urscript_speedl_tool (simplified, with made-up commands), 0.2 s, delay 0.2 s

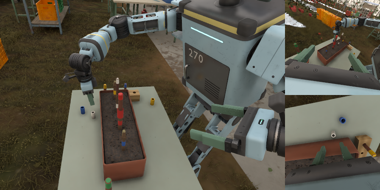R -204 574 716, 15 99 3, -29 2 96, 45. L 179 287 309, -72 35 60, 63 -1 77, 110. Base. Camera 706, 5 59 81, 100 -9 0

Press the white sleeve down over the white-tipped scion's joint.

right: speedl(in_tool([0.010, -0.002, 0.073, 0.00, 0.00, 0.00]), a=5)
right: rq_move(150)
left: speedl(in_tool([0.000, 0.000, 0.000, 0.00, 0.00, 0.00]), a=5)
left: rq_move(0)
set_base([0.000, 0.000, 0.00])
